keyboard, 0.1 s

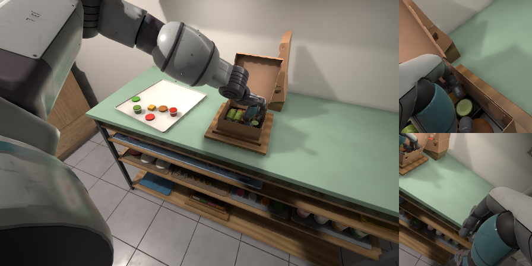R 433 247 7, 0 100 1, 37 -1 93, 22, tips 21 36 153, 30 80 154, 6 79 154. L 227 495 567, 11 99 -9, -68 1 -73, 21, tips 24 -29 133, 25 -87 135, 9 -55 92. Base. Head 44 44. Camera 539, 0 69 72, 100 0 0

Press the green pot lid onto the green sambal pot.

L> a1 r14 x1
